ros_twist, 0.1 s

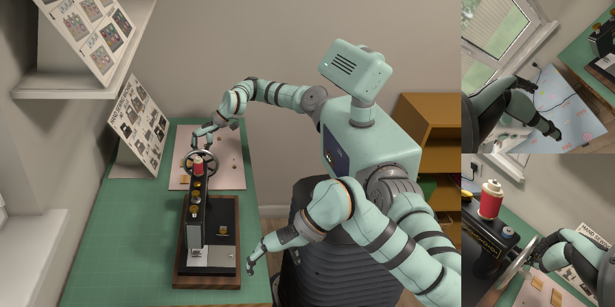R 497 -195 227, 8 20 -98, 99 -12 6, 2, tips 13 32 104, 20 47 105, 5 46 105. L 413 362 343, 0 0 -100, -100 0 0, 81, tips 13 10 103, 18 -89 104, 3 -90 105. Base. Camera 604 809 966, -16 -79 -59, -98 18 3

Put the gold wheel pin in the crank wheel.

right_twist: {linear: {x: 0.001, y: -0.001, z: -0.011}, angular: {x: 0.00, y: 0.00, z: 0.00}}
right_gripper: {position: 0.000}
right_thumb: {thumb_x: 0.000, thumb_y: 0.000, thumb_z: 0.000}
right_index: {index_x: 0.000, index_y: 0.000, index_z: 0.000}
right_middle: {middle_x: 0.000, middle_y: 0.000, middle_z: 0.000}
left_twist: {linear: {x: 0.000, y: 0.000, z: 0.000}, angular: {x: 0.00, y: 0.00, z: 0.00}}
left_gripper: {position: 0.081}
left_thumb: {thumb_x: 0.000, thumb_y: 0.000, thumb_z: 0.000}
left_index: {index_x: 0.000, index_y: 0.000, index_z: 0.000}
left_middle: {middle_x: 0.000, middle_y: 0.000, middle_z: 0.000}
cmd_vel: {linear: {x: 0.000, y: 0.000}, angular: {z: 0.00}}
